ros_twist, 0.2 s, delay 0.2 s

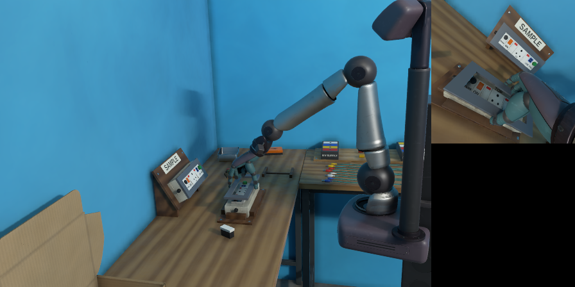R 512 74 881, 0 -1 -100, 97 24 0, 56, tips 15 -2 125, 15 94 126, 7 45 62, -10 42 56, -22 42 51. Base. Camera -152 1365 1465, 49 -83 -28, -87 -49 -7

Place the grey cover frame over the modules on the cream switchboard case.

twist: {linear: {x: 0.003, y: -0.004, z: 0.001}, angular: {x: 0.00, y: 0.00, z: 0.00}}
gripper: {position: 0.041}
thumb: {thumb_x: 0.000, thumb_y: 0.000, thumb_z: 0.000}
index: {index_x: 0.000, index_y: 0.000, index_z: 0.000}
middle: {middle_x: 0.000, middle_y: 0.000, middle_z: 0.000}
ring: {ring_x: 0.000, ring_y: 0.000, ring_z: 0.000}
little: {little_x: 0.000, little_y: 0.000, little_z: 0.000}
cmd_vel: {linear: {x: 0.000, y: 0.000}, angular: {z: 0.00}}
